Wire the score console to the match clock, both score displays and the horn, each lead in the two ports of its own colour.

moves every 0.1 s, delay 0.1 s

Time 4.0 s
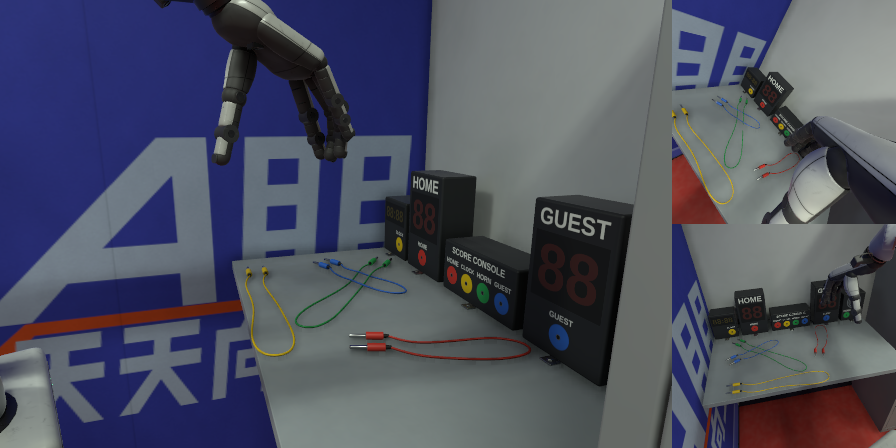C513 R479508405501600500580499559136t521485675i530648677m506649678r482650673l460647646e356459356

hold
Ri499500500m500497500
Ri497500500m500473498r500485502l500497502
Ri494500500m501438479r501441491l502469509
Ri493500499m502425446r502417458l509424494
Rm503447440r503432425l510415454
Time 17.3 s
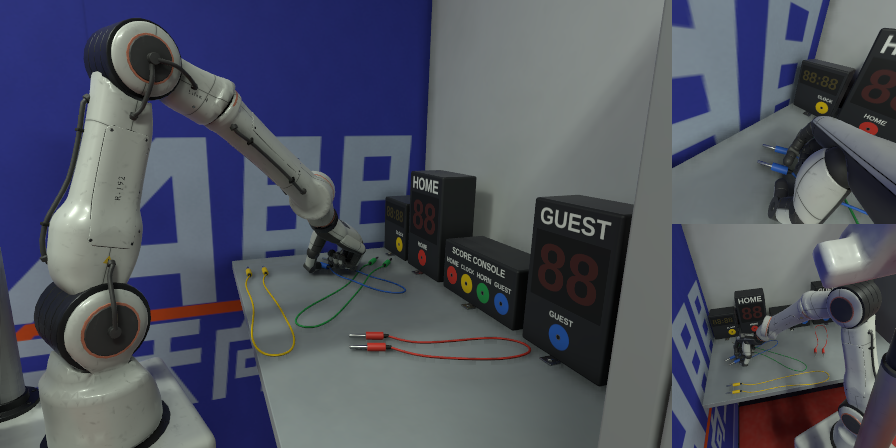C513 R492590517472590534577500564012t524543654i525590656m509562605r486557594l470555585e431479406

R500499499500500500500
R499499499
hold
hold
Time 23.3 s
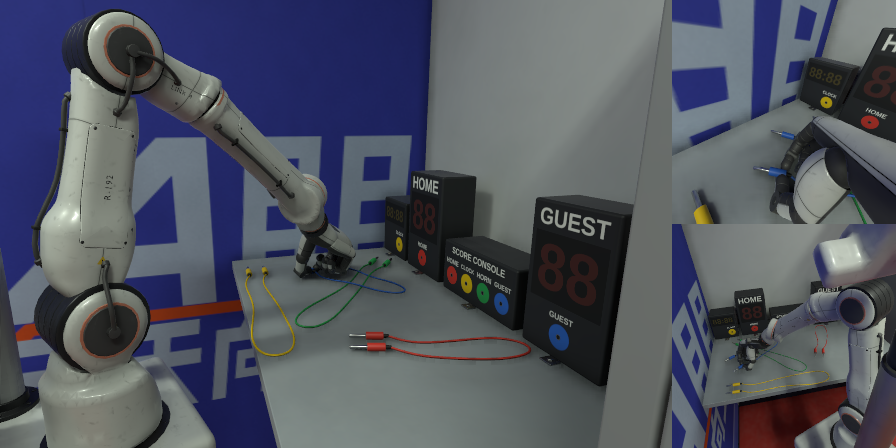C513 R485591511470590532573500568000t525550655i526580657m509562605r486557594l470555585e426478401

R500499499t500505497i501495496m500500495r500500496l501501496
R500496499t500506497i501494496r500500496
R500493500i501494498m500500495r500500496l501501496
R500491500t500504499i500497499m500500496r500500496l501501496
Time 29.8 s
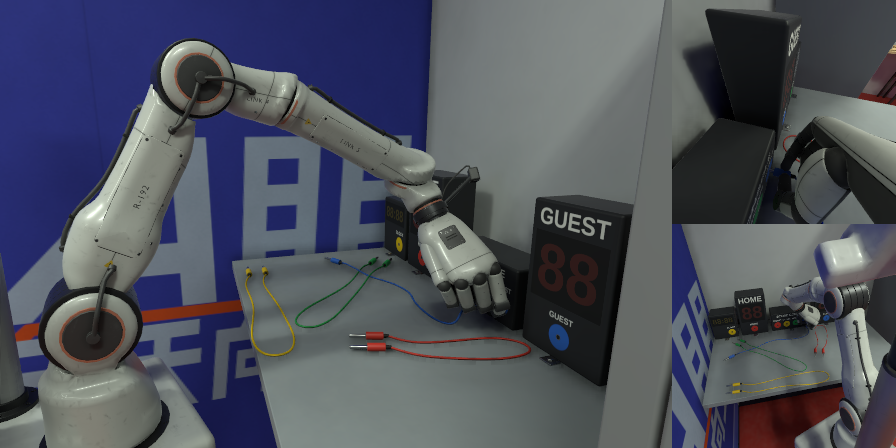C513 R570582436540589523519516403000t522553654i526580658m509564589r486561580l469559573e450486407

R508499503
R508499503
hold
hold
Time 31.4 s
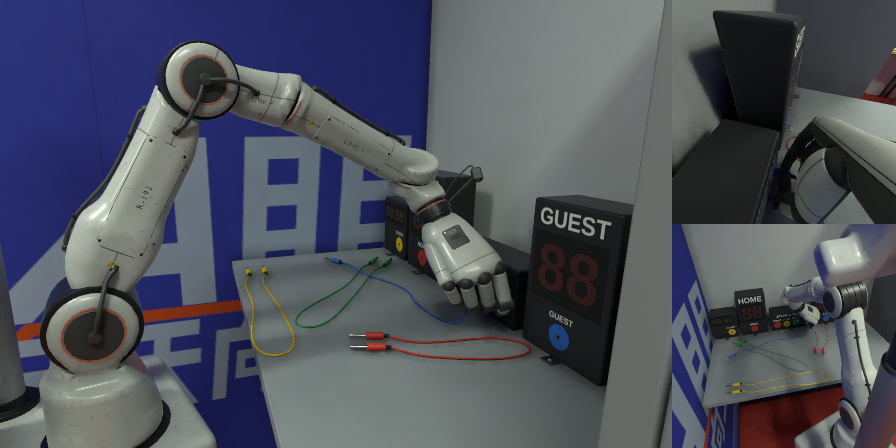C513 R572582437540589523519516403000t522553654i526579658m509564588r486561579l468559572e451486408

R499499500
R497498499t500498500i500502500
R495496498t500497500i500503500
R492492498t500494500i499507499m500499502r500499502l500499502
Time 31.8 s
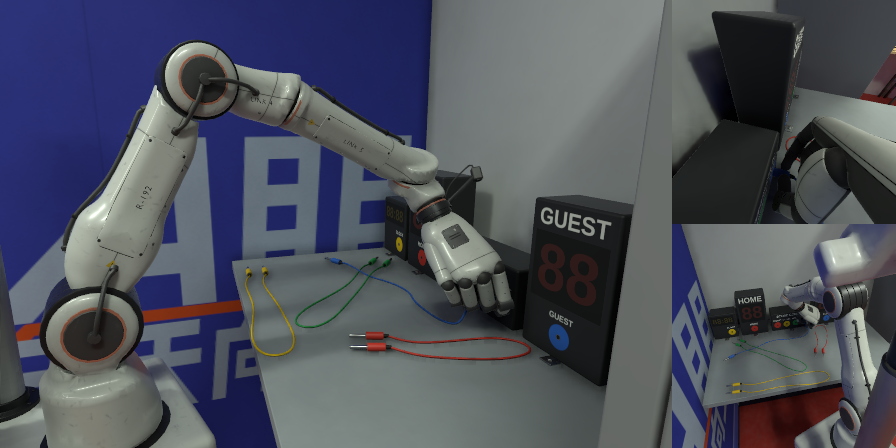C513 R572582436540589523519516403000t522551654i526581658m509564589r486561579l468559572e451486407

R487485499500497500500t502491500i499510499m500499508l500499504
R482478504499493500500t502494500i499507499m500497510r500497508l502496506
R477474519498490499500m500499510r500498505l502498507
R476473535497488499500m499500507r500498509l501499503
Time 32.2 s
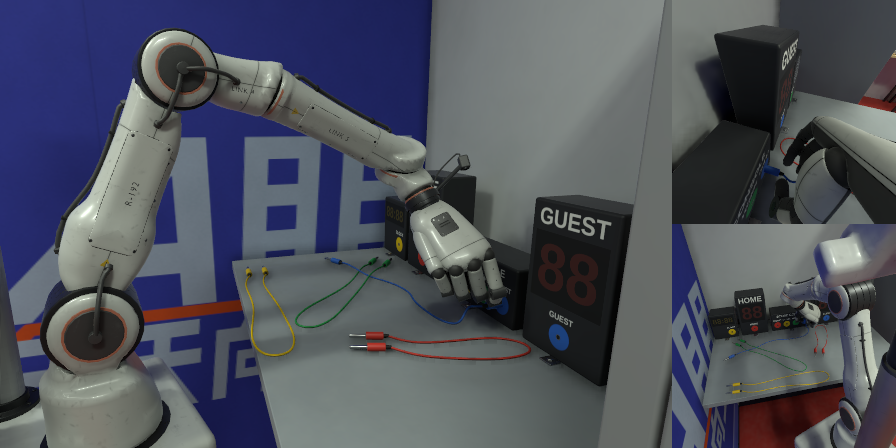C513 R566575438538589525526515405012t524543654i525591657m509561599r486559585l469556577e444483405

R477478548497487499500m499501505r500499507l500500502
R479485555497487499500r500499506l500500502
R479492558498488499500m500500502
R477497557499488499500l501500502
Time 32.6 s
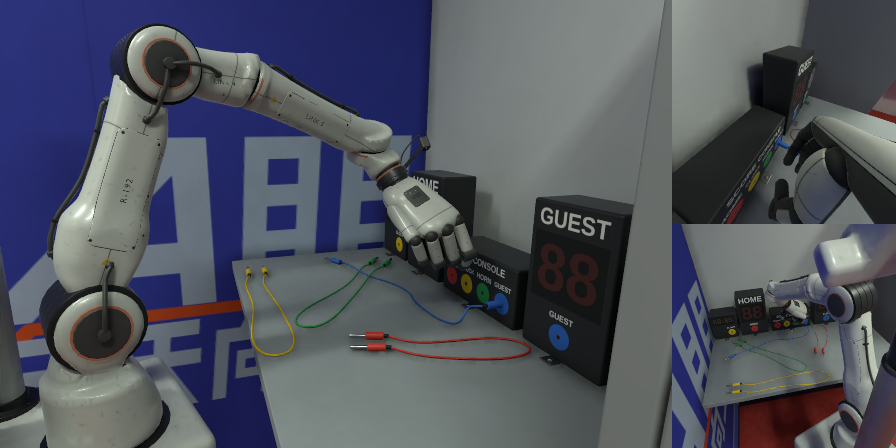C513 R556566459535590527543510410013t524542654i524592657m508562604r486557593l469556581e438481406

R474500555499488499500l501500503
R470503554499487499500
R468506553499487499500l500500502
R466510552499488498500
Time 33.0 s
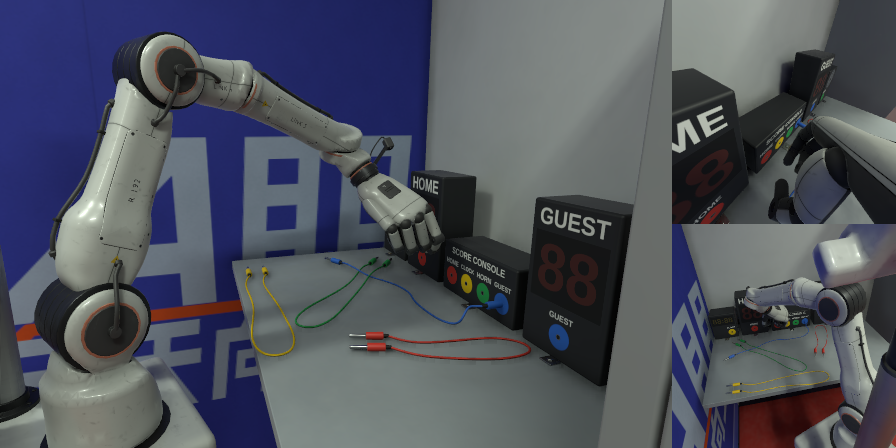C513 R546567481532590530557507418013t524542654i524592657m509562605r486557594l470556584e436482412

R467515550499488498500
R469519548500487499500
R478523543500487499500
R487525536500489499500
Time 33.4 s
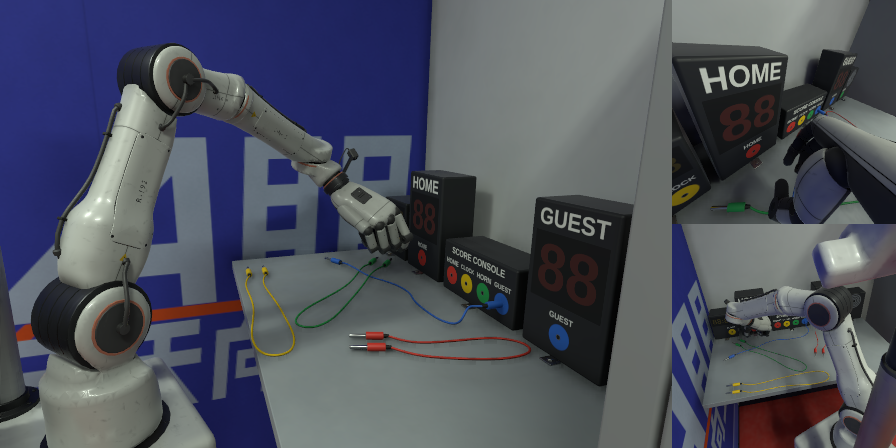C513 R530574506529590533572502431013t524542654i524592657m509562605r486557594l470556584e435484420

R496523525500491499500
R502515513501494499500
R503507504
R502502500501499500500
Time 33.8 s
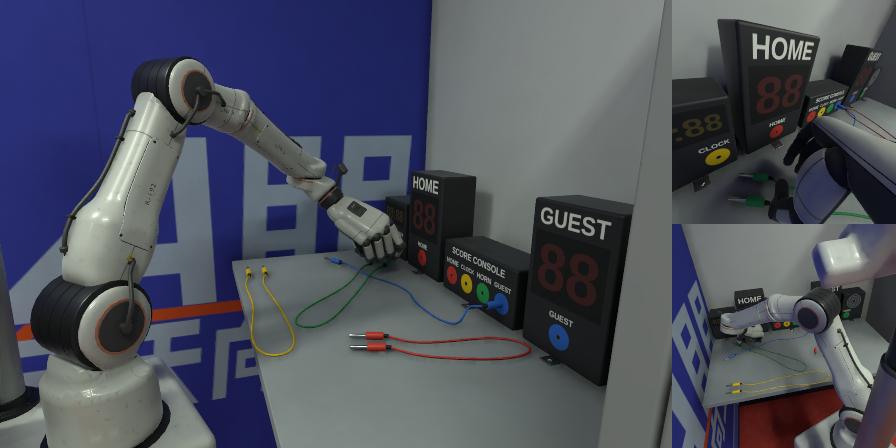C513 R528582516527590535579500439013t524542654i524592657m509562605r486557594l470556584e436488426

hold
R500499498
R501499499
R506503505500502500500
R511508511500504500500
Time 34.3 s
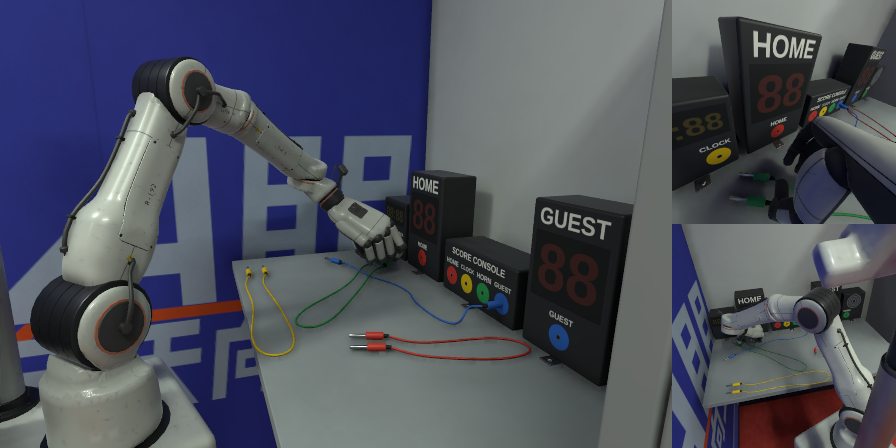C513 R529583516526590536580501440013t524542654i524592657m509562605r486557594l470556584e437488427

R511511511
R508510507
R507505500501503499500
R508502496501506499500
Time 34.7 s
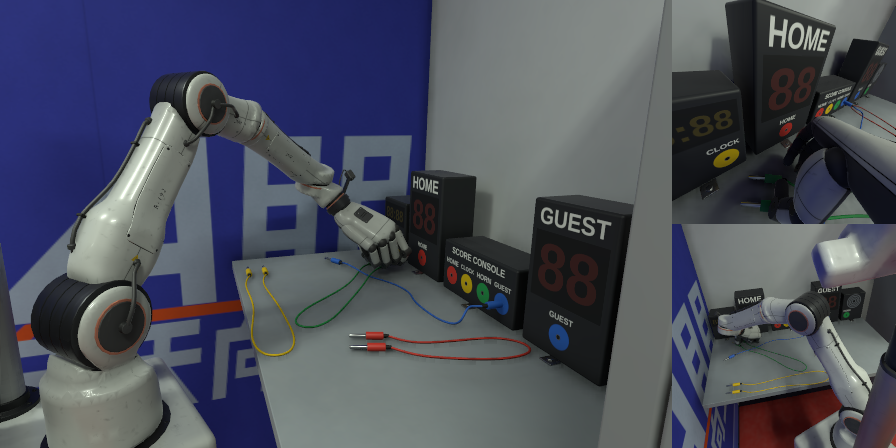C513 R533588521527590534578501437013t524542654i524592657m509562605r486557594l470556584e440492433

R509500495500506500500
R509501494500505500500
R507501494500504500500
R505502495500503500500
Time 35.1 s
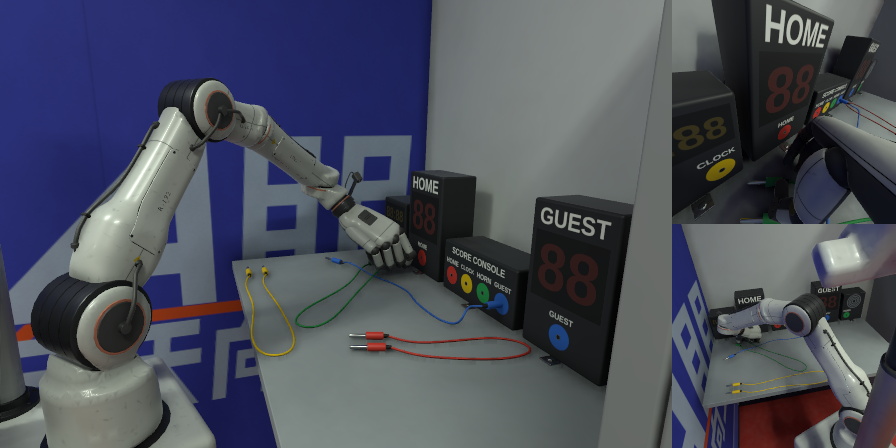C513 R537589519530590532572501431013t524542654i524592657m509562605r486557594l470556584e442495435

R504504496500502500500
R502504497500502500500
R501502498
hold
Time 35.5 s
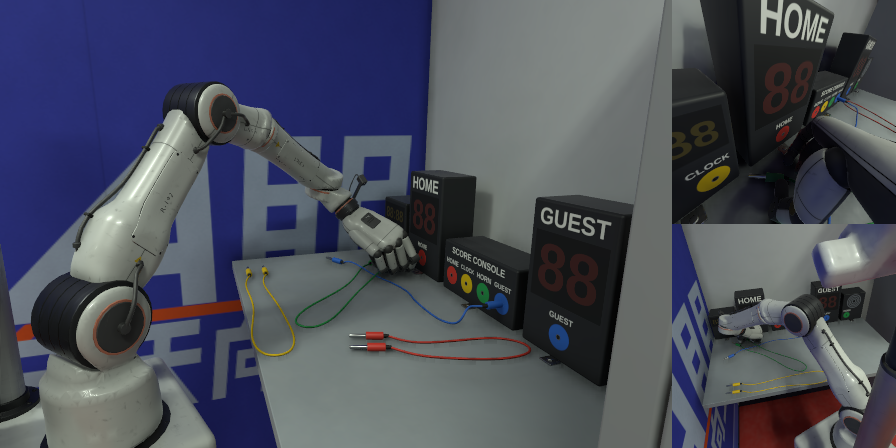C513 R539590517531590531569501428013t524542654i524592657m509562605r486557594l470556584e444496436

Ri500499500
hold
Rt500502500i500497500
R500498501t501504500i501495500
R501498502i501495500
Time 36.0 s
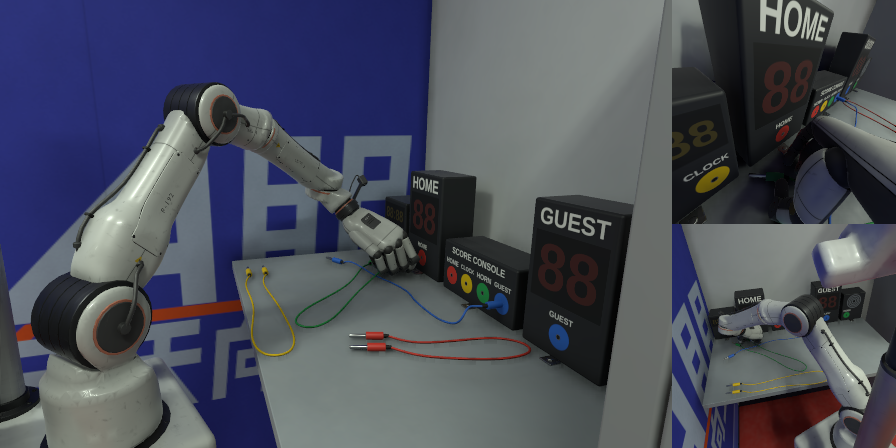C513 R539591517531590531569501428012t524543654i525591657m509562605r486557594l470556584e444496436

Rt500503501i500495500
R501500499i500495500
Rt500502500i500495500
Rt500503500i501494500
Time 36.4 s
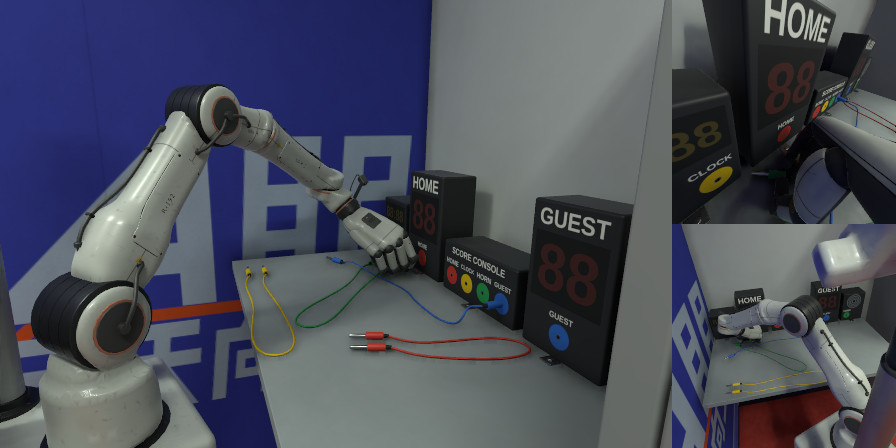C513 R540590518531590531569501428005t524547655i525584657m509562605r486557594l470556584e444496437

Rt500504500i501494500
Rt500504500i501494500
Rt500501499i500498499
Rt500503498i500496497m500500498r500500498l501500498
